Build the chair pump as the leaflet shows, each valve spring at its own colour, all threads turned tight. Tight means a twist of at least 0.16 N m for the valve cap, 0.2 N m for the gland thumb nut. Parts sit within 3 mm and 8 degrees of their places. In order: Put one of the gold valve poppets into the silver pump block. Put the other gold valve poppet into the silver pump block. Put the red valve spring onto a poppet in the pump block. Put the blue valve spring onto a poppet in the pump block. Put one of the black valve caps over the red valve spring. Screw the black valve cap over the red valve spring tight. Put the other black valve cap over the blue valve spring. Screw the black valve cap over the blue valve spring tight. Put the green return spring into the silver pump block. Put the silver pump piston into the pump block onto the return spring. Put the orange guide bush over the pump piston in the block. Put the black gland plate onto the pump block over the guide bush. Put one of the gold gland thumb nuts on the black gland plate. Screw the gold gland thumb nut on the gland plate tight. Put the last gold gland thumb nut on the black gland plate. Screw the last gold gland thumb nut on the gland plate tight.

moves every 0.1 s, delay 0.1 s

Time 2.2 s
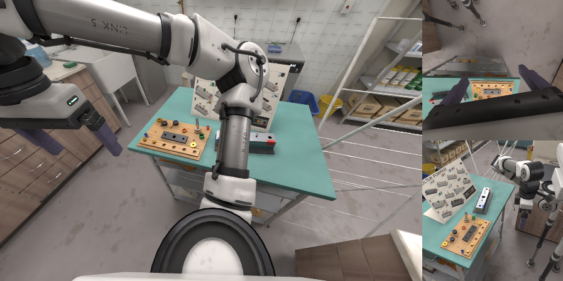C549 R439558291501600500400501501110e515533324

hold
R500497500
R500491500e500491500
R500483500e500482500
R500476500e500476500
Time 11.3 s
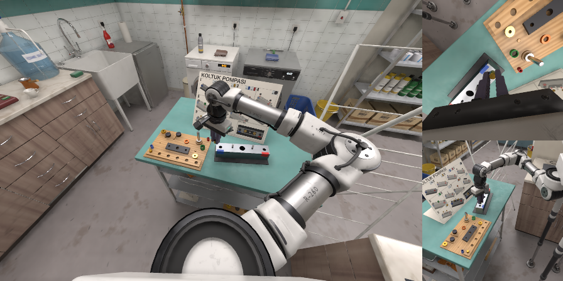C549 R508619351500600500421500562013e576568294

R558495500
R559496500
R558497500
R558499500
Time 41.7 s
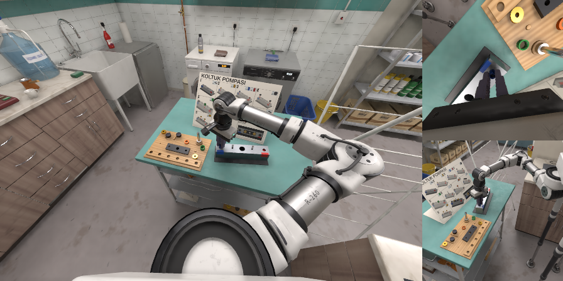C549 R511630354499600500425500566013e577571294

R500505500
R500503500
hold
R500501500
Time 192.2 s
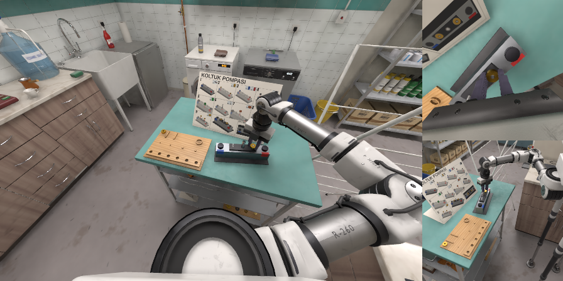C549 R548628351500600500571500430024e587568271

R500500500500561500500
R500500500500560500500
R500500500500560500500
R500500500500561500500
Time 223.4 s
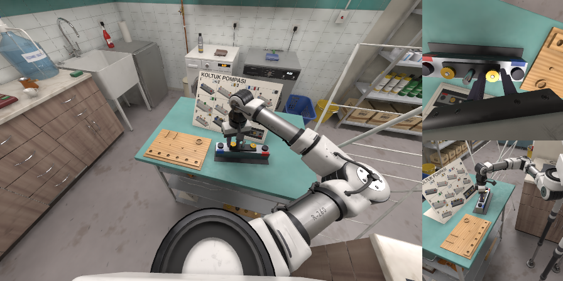C549 R525627353500600500403500478033e582580285

R500500500500500500467
hold
hold
hold
hold
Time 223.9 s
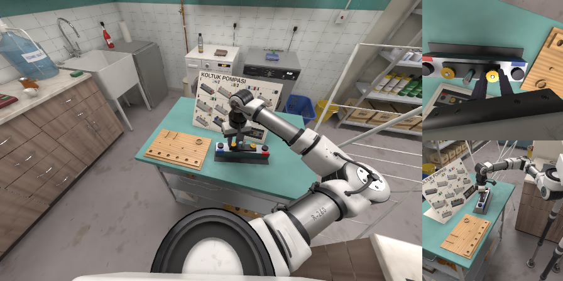C549 R525627353500600500403500478024e582580285

hold
R500500500500513500500
R500500500500535500500
R500500500500553500500
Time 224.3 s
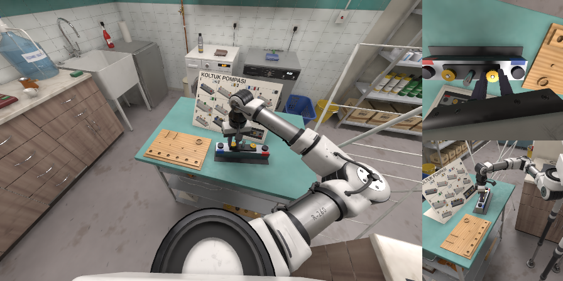C549 R525627353500600500401500489024e582580285

R500500500500560500500
R500500500500561500500e499501501
R500500500500560500500
R500500500500560500500
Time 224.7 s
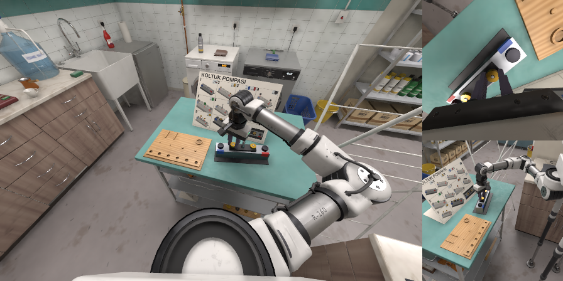C549 R525628353500600500425500566024e582580285

R500500500500560500500
R500500500499561500500
R500500500499561500500
R500500500500560500500
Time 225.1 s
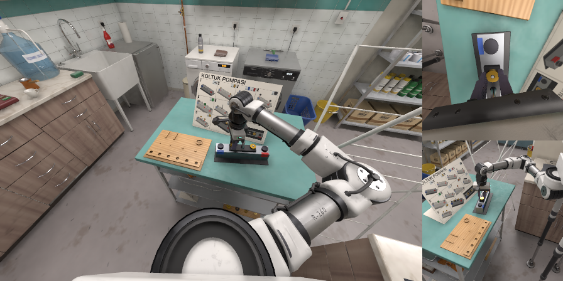C549 R525628353500600500499500600024e582580285

R500500500500560500500
R500500500500560500500
R500500500500561500500e501500499
R500500500499561500500
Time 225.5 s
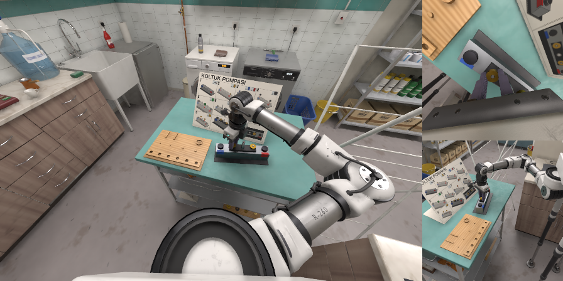C549 R525628353500600500574500567024e582578285

R500500500499560500500
R500500500500560500500
R500500500500561500500
R500500500500561500500e500500500
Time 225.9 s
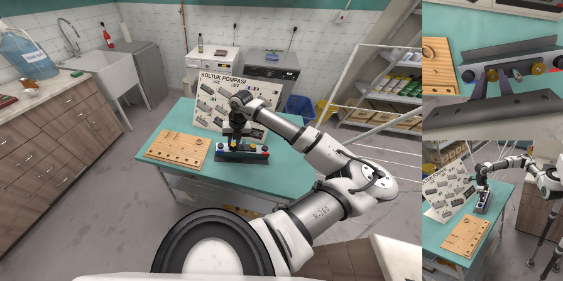C549 R525628353500600500599500489024e582577285

R500500500500560500500
R500500500500560500500
R500500500500560500500
R500500500500561500500
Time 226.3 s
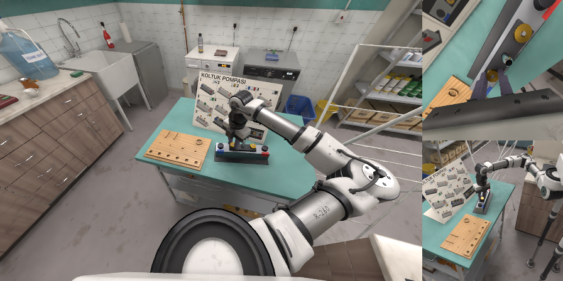C549 R525628353500600500558500418024e582576285

R500500500500561500500
R500500500500560500500e500499500
R500500500500560500500
R500500500500548500500
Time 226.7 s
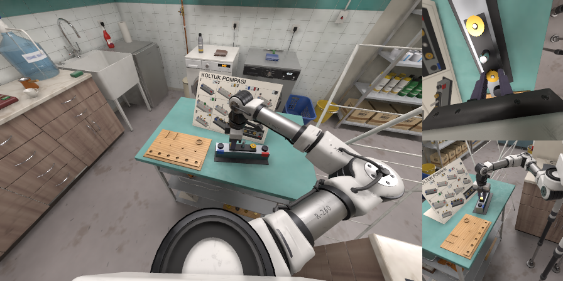C549 R525628353500600500477500403024e582574284

R500500500500526500500
hold
hold
hold
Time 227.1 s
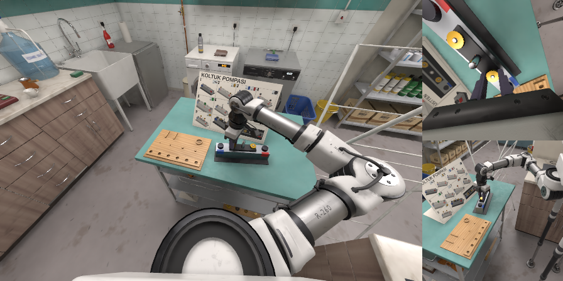C549 R525628353500600500446500416024e582574284

R500500500500500500510
R500500500500500500509
hold
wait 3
R500500500500487500500
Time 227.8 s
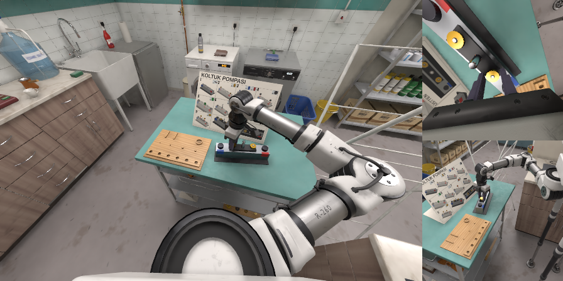C549 R525628353500600500446500416033e582574284

R500500500500465500500
R500500500500447500500
R500500500500440500500
R500500500500439500500e499507502
